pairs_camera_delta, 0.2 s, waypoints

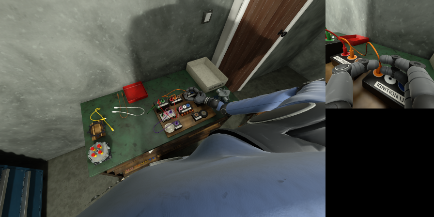R 197 -142 1079, -78 -40 47, 59 -71 37, 1, tips 0 -13 158, 15 9 158, -15 12 160. Base. Head -24 58. Camera 1743, 0 -53 -85

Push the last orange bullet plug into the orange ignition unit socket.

position x=+0 y=+1 z=+1 rotation rx=+0.1 ry=-0.1 rz=+0.0 grip=+20 thumb thumb_x=+0 thumb_y=-10 thumb_z=+1 index index_x=+0 index_y=+13 index_z=+2 middle middle_x=+0 middle_y=+9 middle_z=+0 | base forward=+0 left=+0 turn_left=+0.0
